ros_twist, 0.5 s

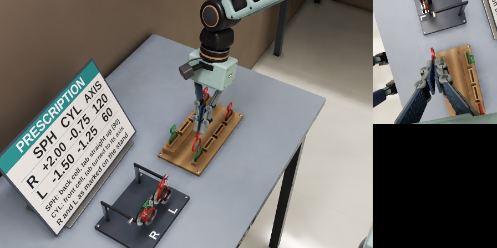R 529 19 166, 0 28 -96, 100 -2 0, 2. Base. Camera 139 723 1044, 35 -58 -74, -86 -51 -2

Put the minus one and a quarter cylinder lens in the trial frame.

twist: {linear: {x: -0.004, y: 0.199, z: -0.020}, angular: {x: 0.40, y: -0.02, z: 0.00}}
gripper: {position: 0.000}
cmd_vel: {linear: {x: 0.000, y: 0.000}, angular: {z: 0.000}}
